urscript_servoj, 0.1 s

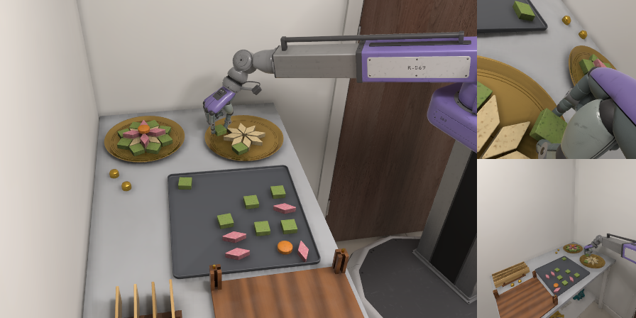R joints 49 79 224 34 -59 -65, 611 -501 859, 0 0 -100, 100 6 0, 14, tips 15 21 122, 15 66 123, 7 32 70, -8 29 64, -17 31 57. Torso joints 696. Camera 1209 662 1753, -40 -68 -61, -87 49 2
servoj([0.8591, 1.3768, 0.224, 0.5888, -1.0354, -1.1407])
rq_move(218)
set_thumb([0.015, 0.021, 0.122])
set_index([0.015, 0.066, 0.123])
set_middle([0.007, 0.032, 0.070])
set_ring([-0.008, 0.029, 0.064])
set_little([-0.017, 0.031, 0.057])
set_torso([0.696])

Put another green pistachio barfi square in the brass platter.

servoj([0.8587, 1.3585, 0.226, 0.5956, -1.0209, -1.1532])
rq_move(254)
set_thumb([0.016, 0.031, 0.120])
set_index([0.017, 0.057, 0.121])
set_middle([0.007, 0.033, 0.070])
set_ring([-0.008, 0.028, 0.063])
set_little([-0.017, 0.031, 0.058])
